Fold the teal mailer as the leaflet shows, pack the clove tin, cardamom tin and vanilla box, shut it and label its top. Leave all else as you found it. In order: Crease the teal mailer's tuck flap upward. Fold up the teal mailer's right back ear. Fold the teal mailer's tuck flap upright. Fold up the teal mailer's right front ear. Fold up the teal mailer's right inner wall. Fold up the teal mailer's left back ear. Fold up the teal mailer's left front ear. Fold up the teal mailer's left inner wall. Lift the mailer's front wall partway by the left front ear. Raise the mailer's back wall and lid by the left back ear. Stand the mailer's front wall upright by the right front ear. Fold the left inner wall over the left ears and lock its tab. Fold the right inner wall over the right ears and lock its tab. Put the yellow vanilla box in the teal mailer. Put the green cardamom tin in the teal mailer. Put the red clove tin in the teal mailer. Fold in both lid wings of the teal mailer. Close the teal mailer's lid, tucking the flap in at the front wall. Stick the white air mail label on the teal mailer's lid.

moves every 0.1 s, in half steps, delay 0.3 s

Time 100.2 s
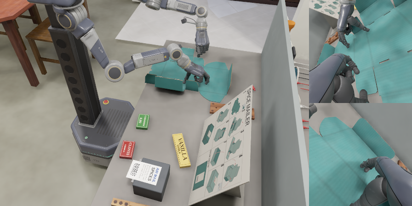C546 R549728515505600499600495501096t516487623i524606624m506602626r490540566l479539559e447689490 L557722568500600495502505600023t516480608i516426611m507456573r490460565l479461559e494669631

Rm501490503 L506526499t500506500i499494499m500500501r500500501l500500501
Rm501490502 L504514498i500497498
Rt501523505m501491502 Lt500505500i500495499
Rm501491502 Lt499503500
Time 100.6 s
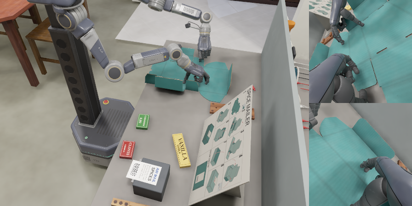C546 R549728515505600499600495501096t516487623i524606624m506603626r490540566l479539559e447689490 L561731568500600494511506599024t516480607i516425610m507457574r490460565l479461559e498666621

Rm501492502 Lt499503500i499497500
Li499498500
Rt501521505m501493502 L500506496t500503500
Rt501521504 L497506484
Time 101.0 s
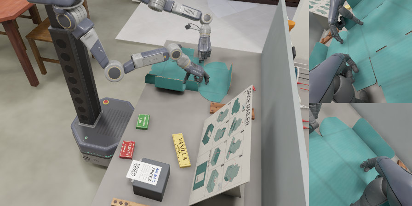C546 R548728515504600499600496500096t516488623i524606624m506603626r490540566l479539559e447689490 L561732568500600494511506599028t516482607i516422607m506457574r490460566l478461559e498666620

Rm501494501 L496506478i500501500
Rt501520504 L497506484501502502500
Rm502495502 L498506492
Rt501520504m502495502 L499504494t501499499i500501500
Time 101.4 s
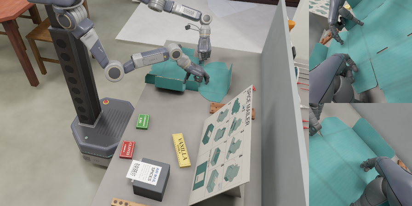C546 R548728515504600499600496500096t515488623i524606624m506604626r490540566l479539559e447689490 L561732566500600494511506599031t515485607i516421607m506457574r490460566l479461559e498666620

L499500494
Rm502496502 L499494494t501498499
L498488492
Rm502497502 L499482489t501497498
L497476484e502494514
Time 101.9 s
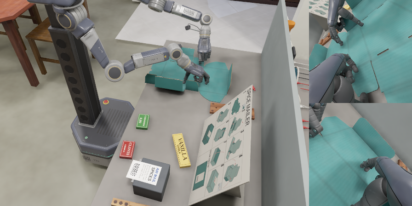C546 R548728515504600499600496500096t515488623i524606624m506604625r490540566l479539559e447689490 L560732565500600495512505599032t515486607i516422607m506457574r490460566l479461559e498666619

Rm502498502 L495466476t501496498
L493460466498500501500
Rm503499502 L490456454495500502500t501496498
L485462443486500504500
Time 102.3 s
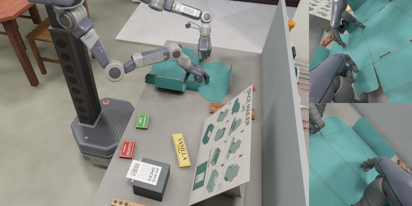C546 R548728515504600499600496500096t515488623i524606624m506604625r490540566l479539559e447689490 L560727565500600495512505599031t516486607i516422607m506457574r490460566l479461559e498665621

Rm503499502 L483474433476500505500t500496498
Rm503499502 L482492431468500506500
Rm503499502 L483512435465500505500
Rt501518504 L486526440471500504500t501502500
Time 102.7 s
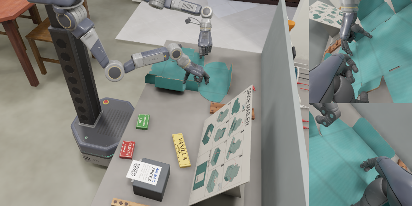C546 R548728515504600499600496500096t515488623i524606624m506605625r490540566l479539559e447689490 L559717558500600490511510599029t516484607i516422607m506457574r490460566l479461559e499664623

Rm502500502 L488540446484500503500t500504501
L491544451t500503501
L493548466t500503501
Rt500518504 L497544479t500503500
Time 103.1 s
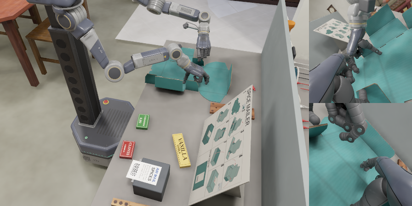C546 R548728515504600499600496500096t516489623i524606624m507605626r490540566l479539559e447690490 L554716543497595468511532594026t516480605i516422607m506457574r490460566l479461559e496670618

Rm501501501 L501534488t500502500
Rt500517504m501502501 L502522495t500502500
Rt500516504 L503512497
L504502500
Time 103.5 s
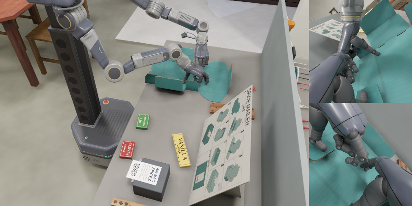C546 R548728515504600499600496500096t516489623i524606624m507605626r490540566l479539559e447690490 L552725535497594466511534593029t516483607i516422607m506457574r490460566l479461559e495672611

L504484505e504494518
R496534500t500515504m502502501 L508460518
R496518500t500514503m502503500 L514442540
R496498502 L518436558503500501500t499500500
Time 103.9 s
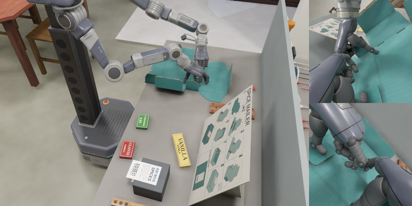C546 R548728515504600499600496500096t515489623i524606624m506605626r490540566l479539559e447690490 L552727535497594466511534593030t516484607i516422607m506457574r490460566l479461559e495672610

R498474501t500511503 L517440567513500500500t500499500
R481462507502496504500 L505454564517500499500
R436474514501492502500t500493499m499499500 L479480549513502499500
R398494522500488500500t500487497m498498500 L449504539508502498500
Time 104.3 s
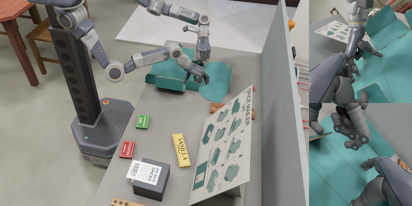C546 R548727515502600499600498500096t515495624i524606624m507608625r490540566l479539559e447689490 L555715543497594467510533594030t516485607i516422607m506457574r490460566l479461559e496670619

R389502527500488500500t500488497 L427518542508502498500e459534559
R392504528500488500500t500493498 L420522550511504499500
R393504527499488503500 L419524555511504499500
R393506527499488503500 L419526555511504499500
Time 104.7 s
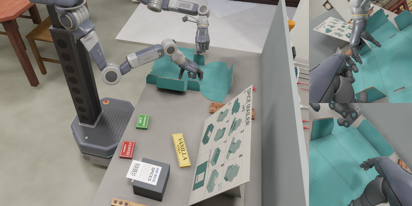C546 R536723518500600500600500505096t515495625i524606624m507607626r490540566l479539559e439694490 L552711554498597476511524596029t516484607i516422607m506457574r490460566l479461559e493671629

R396512523500488500500t500499500 L417526554511504499500e435534545
R414520519500490500500 L416526552511502499500
R454524510 L419528553511502499500
R486524502499498503500 L427538547511504499500
